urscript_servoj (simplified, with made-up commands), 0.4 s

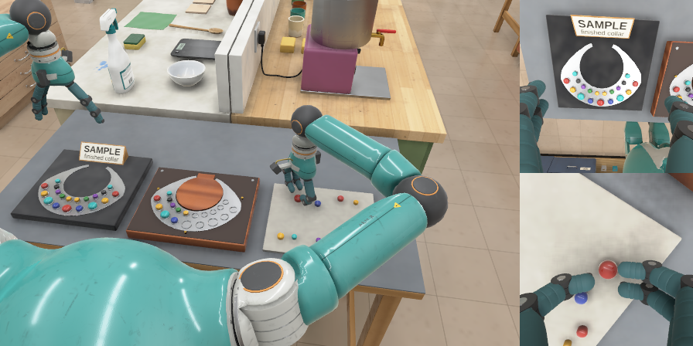R joints 101 76 -66 103 95 -90 19, 519 -260 27, 0 0 -100, 85 53 0, 22, tips 0 -20 130, 12 19 131, -12 19 130. L joints 141 84 -88 92 -66 105 -50, 500 304 231, 0 0 -100, 0 -100 0, 126, tips 0 75 145, 12 -74 147, -12 -74 147. Torso joints 373. Base. Camera -206 -265 757, 73 11 -67, 15 -99 0
right: servoj([1.7714, 1.3336, -1.1563, 1.8000, 1.6572, -1.5754, 0.3285])
right: rq_move(210)
right: set_thumb([0.000, -0.020, 0.130])
right: set_index([0.012, 0.019, 0.131])
right: set_middle([-0.012, 0.019, 0.130])
left: servoj([2.4648, 1.4622, -1.5295, 1.6053, -1.1457, 1.8341, -0.8664])
left: rq_move(0)
left: set_thumb([0.000, 0.075, 0.145])
left: set_index([0.012, -0.074, 0.147])
left: set_middle([-0.012, -0.074, 0.147])
set_torso([0.373])
set_base([0.000, 0.000, 0.0000])

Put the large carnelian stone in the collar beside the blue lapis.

right: servoj([1.7486, 1.3252, -1.1630, 1.8063, 1.6364, -1.5528, 0.3351])
right: rq_move(209)
right: set_thumb([0.000, -0.021, 0.129])
